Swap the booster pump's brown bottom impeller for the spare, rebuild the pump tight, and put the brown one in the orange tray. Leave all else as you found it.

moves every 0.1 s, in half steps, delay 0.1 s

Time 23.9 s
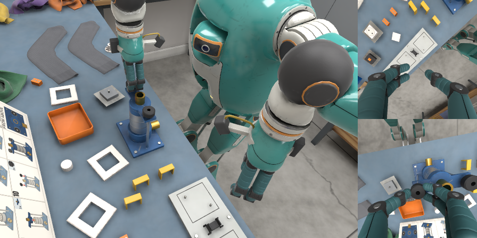C548 R482614384500600500547500412022t500480644i512519645m488518646e452551452 L542596308500600500533500595030t500524645i512476647m488476647e611566304

R500498500500390500500e500508500
R500498500500388500500
R500498500500388500500
R500498500500390500500e498508498
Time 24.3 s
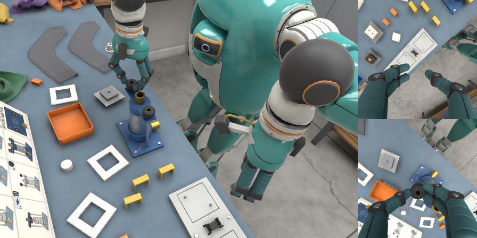C548 R482614383500600500597500476022t500480644i512519645m488518646e452554452 L542596308500600500533500595030t500524645i512476647m488476647e611566304

R500498500500390500500
R500498500500388500500
R500498500500388500500e500506498
R500498500500390500500
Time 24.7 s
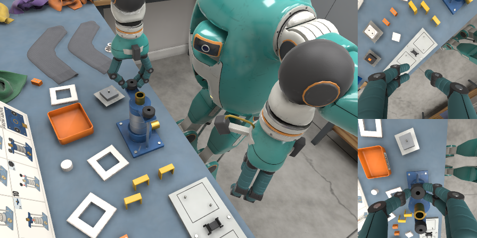C548 R482614383500600500583500556022t500480644i512519645m488518646e451556452 L542596308500600500533500595030t500524645i512476647m488476647e611566304

R500498500500390500500
R500498500500388500500t500524490i500481493m500481493
R500498502500388500500t500508497i500493498m500493498e500502500
R500498502498404500500t500499500i500501500m500501500
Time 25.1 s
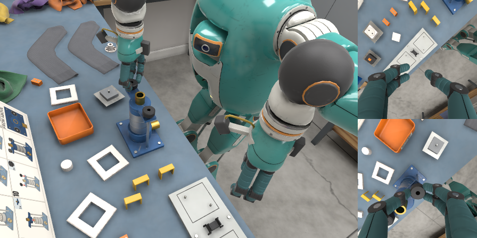C548 R482614383500600500514500599022t500480644i512519646m488519646e451559451 L542596308500600500533500595030t500524645i512476647m488476647e611566304

R500498500498482500500t500498500i500502500m500502500
R498498500500566500500t500498500i500503500m500503500
R498498500500604502500
R500500500500610502500e502486500
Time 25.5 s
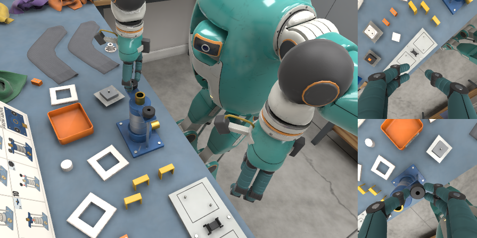C548 R482613383500600500520500598028t500476645i512521646m488522646e451559452 L542596308500600500533500595030t500524645i512476647m488476647e611566304

R500500500500610500500
R500500502500610500500i500501500m500502500
R500502502500610500500e500490500
R500500500500610500500i500501500
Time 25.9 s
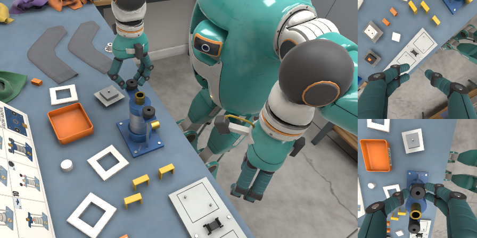C548 R482613384499600500586501552030t500476645i512522646m488523646e451556452 L542596308500600500533500595030t500524645i512476647m488476647e611566304

R500500500500612500500t500499500i500502500m500501500
R500500500500612500500m500501500e502486502
R500500502500610500500t500498500
R500498502500610500500
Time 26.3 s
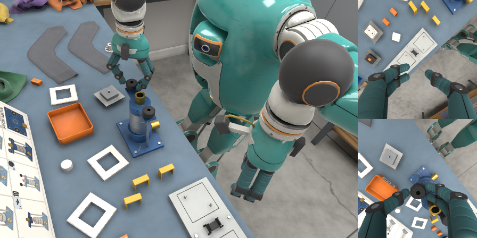C548 R482613384500600500596500471032t500475645i512524646m488524646e451554452 L542596308500600500533500595030t500524645i512476647m488476647e611566304

R500500500500610500500e502486502
R500500500500610500500t500499501i500501501
R502500500500612500500
R502500500500610500500e504484503
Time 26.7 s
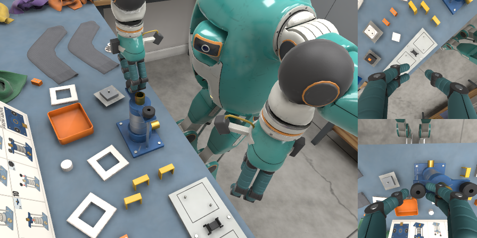C548 R482613384500600500543500410034t500474645i512525646m488525646e452551452 L542596308500600500533500595030t500524645i512476647m488476647e611566304

R500500500500610500500
R500500500500610500500
R500502500500610500500e504484501
R500498500500612500500
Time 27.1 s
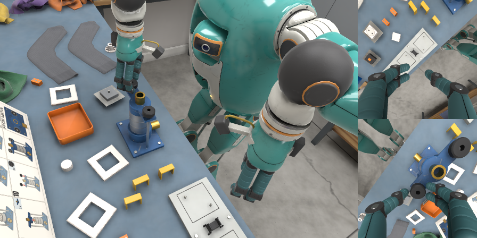C548 R482614384500600500462500408035t500473646i512525647m488525646e453548452 L542596308500600500533500595030t500524645i512476647m488476647e611566304

R502500500500610500500
R502500500500610500500e506480499
R500500498500610500500
R500500498500610500500
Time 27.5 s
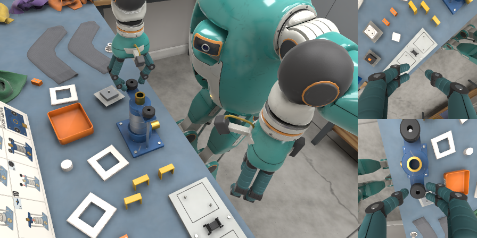C548 R482613384500600500406500467035t500473646i512525647m488525646e454544452 L542596308500600500533500595030t500524645i512476647m488476647e611566304

R500500500500610500500
R500500500502612500500t500505500i500495500m500496501e510474497
R500500500502612500500i500494500m500496500
R500498498500602502500t500506500m500495500
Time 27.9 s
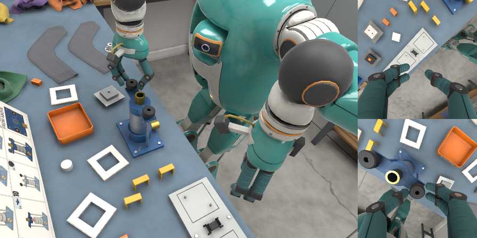C548 R482613384500600500412500548031t500475646i512523647m488523647e455540452 L542596308500600500533500595030t500524645i512476647m488476647e611566304

R500500500500564502500t500502499i500499499m500499499
Rt500510496i500493497m500493497
Rt500523490i500484494m500484494
R498500500500500500500t500533482i500475489m500476489
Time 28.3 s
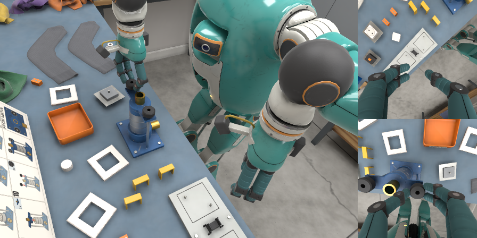C548 R482614383500600500437500577024t500478645i512519646m488519645e457537452 L542596308500600500533500595030t500524645i512476647m488476647e611566304

R498498500500492500500m500477491
R498498502500454500500t500532483i500476490m500476491
R500498502500412500500m500477490
R498498502500392500500m500476490e492516503
R498498502500388498500
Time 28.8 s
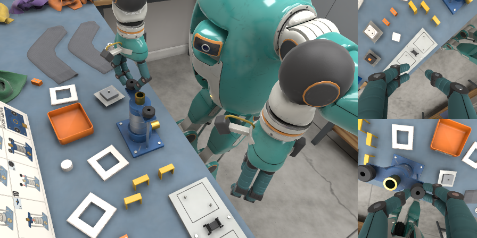C548 R482614383500600500415500552022t500480644i512518646m488518645e456539452 L542596308500600500533500595030t500524645i512476647m488476647e611566304

R498498502500390498500
R498498502498388500500e494518503
R500498502498388500500
R498498500500390498500
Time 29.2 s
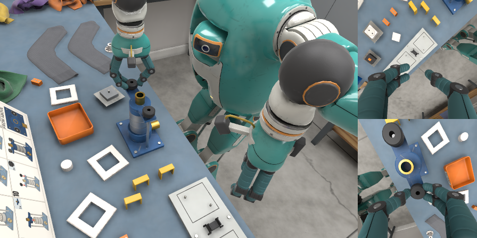C548 R482614384500600500404500471022t500480644i512518646m488518645e454543452 L542596308500600500533500595030t500524645i512476647m488476647e611566304

R498498500500390498500e496516497
R498498500500388500500
R498498500500388500500
R498498500500390498500
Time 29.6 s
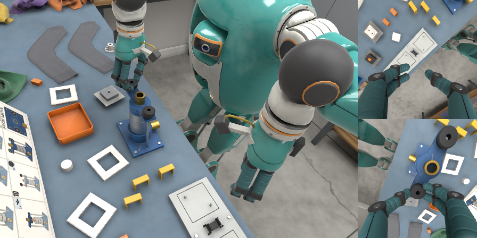C548 R482614384500600500457500410022t500480644i512518646m488518645e453547452 L542596308500600500533500595030t500524645i512476647m488476647e611566304

R500498500500390498500e498510500
R500498500500388500500
R500498500500388500500
R500498500502388500500
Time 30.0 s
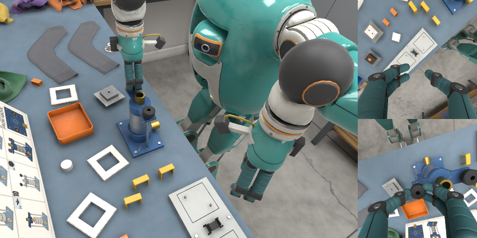C548 R482614384500600500538500407022t500480644i512518646m488518645e452551453 L542596308500600500533500595030t500524645i512476647m488476647e611566304

R500498500502390500500e501508496
R500498500500390500500
R500498500500388500500
R500498500500388500500e498508498
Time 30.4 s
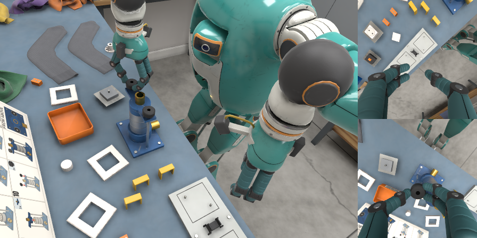C548 R482613384500600500594500465022t500480644i512519646m488518645e452554452 L542596308500600500533500595030t500524645i512476647m488476647e611566304

R500498500500388500500
R500498500500388500500
R500498500500390502500e500506498
R500498500500390502500
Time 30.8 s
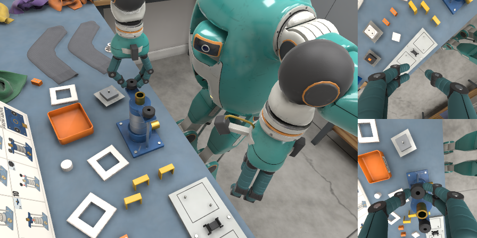C548 R482613383501600500588499547022t500480644i512518646m488518645e451557452 L542596308500600500533500595030t500524645i512476647m488476647e611566304

R500498500500390500500
R500498500500388500500t500524489i500481493m500481493e500506500
R500498500500388500500t500509497i500493498m500493498
R500498500500404500500t500499500i500501500m500501500
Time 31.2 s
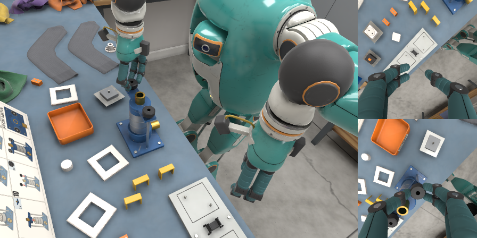C548 R482613383500600500525500597022t500480644i512518646m488518646e451558451 L542596308500600500533500595030t500524645i512476647m488476647e611566304

R500498500498482500500t500498500i500502500m500502500
R498498500498564500500t500497500i500503500m500503500e499490504
R498500502500602500500
R500500500500610500500
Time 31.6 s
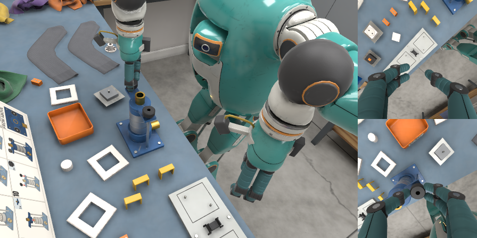C548 R482613383500600500509500600028t500477645i512521646m488521646e451558452 L542596308500600500533500595030t500524645i512476647m488476647e611566304

R502500500500612500500t500501500
R500500500502612500500e502486500
R500500502502610500500t500499500i500502500m500502500
R500500502500610500500t500499500
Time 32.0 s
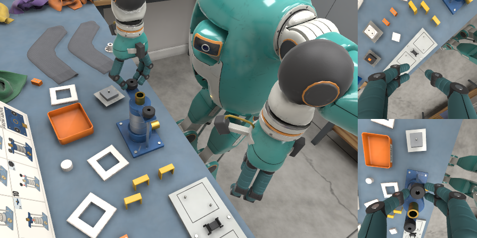C548 R482613383500600500580500560029t500476645i512522646m488522646e451556452 L542596308500600500533500595030t500524645i512476647m488476647e611566304

R500500500500610502500
R500500500500610502500t500499500i500501500e502484500
R500500500500612500500i500501500m500501500
R500500502500612500500
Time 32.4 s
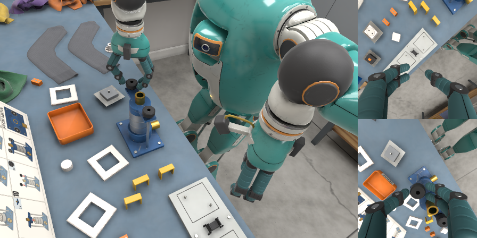C548 R482613383499600500598501481032t500475645i512524646m488524646e452554452 L542596308500600500533500595030t500524645i512476647m488476647e611566304

R500500500500610500500e502486502
R500500500500610500500
R500500500500610500500
R502500500500612500500e502484502
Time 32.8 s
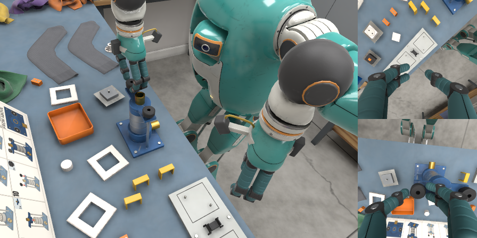C548 R482613384500600500552500415033t500474645i512525646m488524646e452551452 L542596308500600500533500595030t500524645i512476647m488476647e611566304

R502500502500612500500
R500498500500610500500
R500498500500610500500e506480499
R500500500500612500500
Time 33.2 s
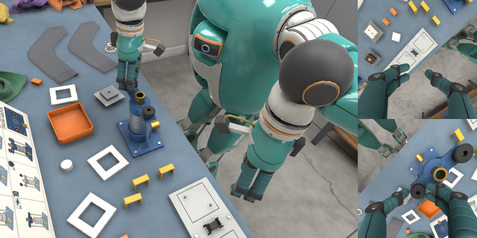C548 R482613384500600500472500404033t500474645i512525646m488524646e452548452 L542596308500600500533500595030t500524645i512476647m488476647e611566304

R500500500500610500500 L500500500
R500500500500610500500
R500500498500610500500e508478497
R502500498500610500500
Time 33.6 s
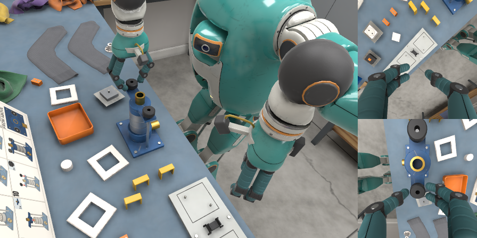C548 R482613384500600500410500457033t500474645i512525646m488524646e453545453 L542596308500600500533500595030t500524645i512476647m488476647e611566304

R502500498500612502500
R500502500502612500500t500503500i500496500m500497500
R498500500500612500500t500504500m500496500e510476497
R498500500500602500500i500495500
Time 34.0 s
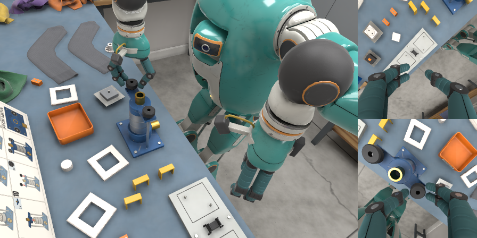C548 R482613383500600500408500538033t500475645i512524646m488524646e455540452 L542596308500600500533500595030t500524645i512476647m488476647e611566304

R500498500500564500500t500499500i500495500m500496500
Rt500498500m500496500
Rt500507498i500496499m500497499
Rt500521493i500487495m500487496
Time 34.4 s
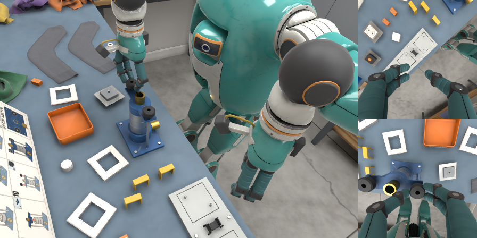C548 R482613383500600500437500578028t500475645i512520647m488520646e457537452 L542596308500600500533500595030t500524645i512476647m488476647e611566304

R500500500500492500500t500532485i500478490m500479491
R500500500500454500500t500532483i500475488m500476489
R500500500500414500500t500532483i500474488m500475489
R500498502500396500500e494514501
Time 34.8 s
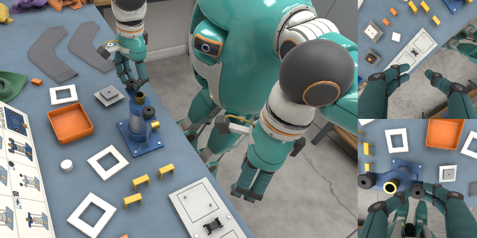C548 R482613383500600500426500567022t500479644i512518646m488518646e456538452 L542596308500600500533500595030t500524645i512476647m488476647e611566304

R500498502500392500500
R500498502500390500500
R500498502500390498500
R500498502500390498500e494516503
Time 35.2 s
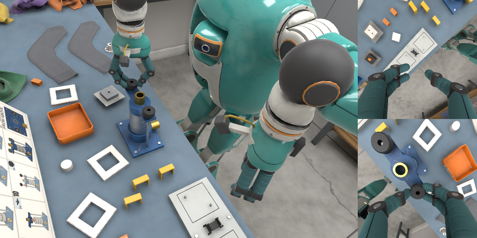C548 R482613383500600500400500493022t500480644i512518646m488518645e454543452 L542596308500600500533500595030t500524645i512476647m488476647e611566304

R500498500500390500500
R500498500498390500500
R500498502500390498500e494516503
R498498500500392498500
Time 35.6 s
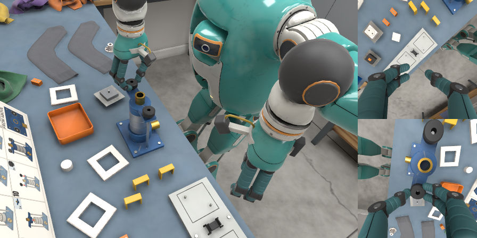C548 R482613384500600500437500422022t500480644i512518646m488518645e453547452 L542596308500600500533500595030t500524645i512476647m488476647e611566304

R500496500500392500500
R500496500500390500500e498508500
R500494500500390500500
R500494500500392500500
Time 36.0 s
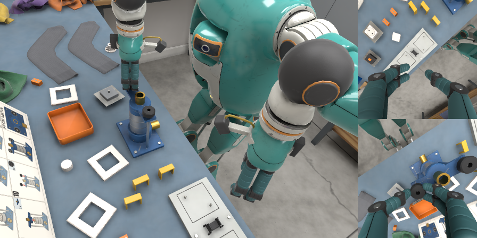C548 R482613384500600500515500401022t500480644i512518646m488518646e452550452 L542596308500600500533500595030t500524645i512476647m488476647e611566304

R500492500500390500500
R500492500500390500500e500506498
R500492500500392500500e502502498
R500492500500392500500e500504498
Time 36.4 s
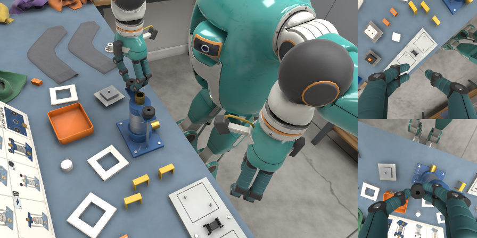C548 R482613384500600500582500443022t500480644i512518646m488518646e451553452 L542596308500600500533500595030t500524645i512476647m488476647e611566304

R500492500500390500500e500508498
R500492500500390500500e500508498
R500496500500398500500e500506498
R500506500502436500500
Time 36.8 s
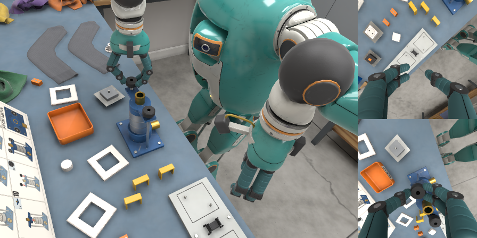C548 R482611383500600500598500522022t500480644i512518646m488518646e452554452 L542596308500600500533500595030t500524645i512476647m488476647e611565304

hold
R500500500500496500500
hold
hold
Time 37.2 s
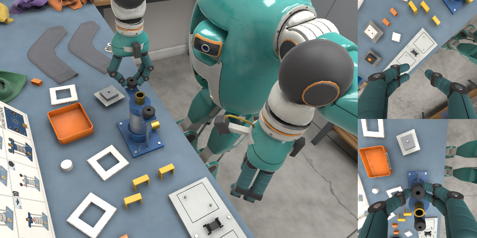C548 R482612383500600500587500548022t500480644i512518646m488518646e451556452 L542596308500600500533500595030t500524645i512476647m488476647e611566304

R500484500
R500468500
R500460502500506500500
R499462504500512500500
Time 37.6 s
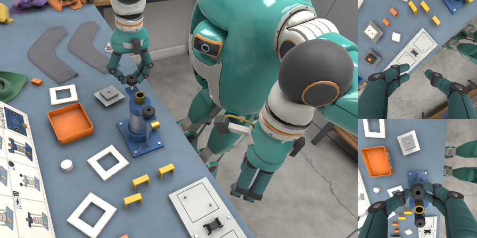C548 R481609383500600500588500548022t500480644i512518646m488518646e452554452 L542596308500600500533500595030t500524645i512476647m488476647e611566304

R497472510500522500500
R494486517500530500500
R490498525500536500500
R490510531500536500500
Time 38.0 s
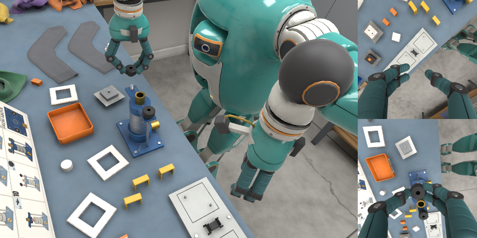C548 R481603386500600500594500534022t500480644i512518646m488518646e451551454 L542596308500600500533500595030t500524645i512476647m488476647e611566304

R489522537502536500500
R486530542502536500500e486502540
R483538546500536500500e483510550
R483544550500536500500e483518552
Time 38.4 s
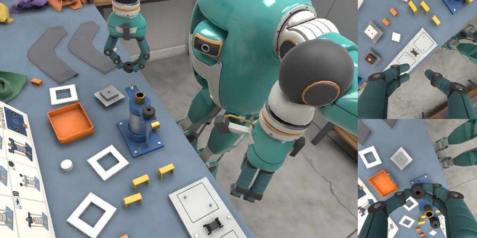C548 R478607393500600501600500507022t500480644i512518646m488518646e448551462 L542596308500600500533500595030t500524645i512476647m488476647e611566304

R485548550500536500500
R483546550500536500500
R483546550500534500500
R483548550500536500500
